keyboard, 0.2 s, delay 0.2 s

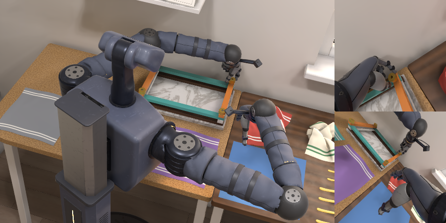R 360 1213 1206, 0 100 0, -4 0 100, 96, tips 15 -12 123, 21 106 124, 4 106 125, -13 107 122, -28 104 102. L 368 1273 1558, 0 100 0, -28 0 -96, 5, tips -2 -33 124, 31 -61 125, 7 -45 70, -10 -41 62, -22 -41 56. Base. Camera 2144, 5 69 72, 100 -8 0

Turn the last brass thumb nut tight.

L> z13 thumb 6 -1 0 index -5 1 0
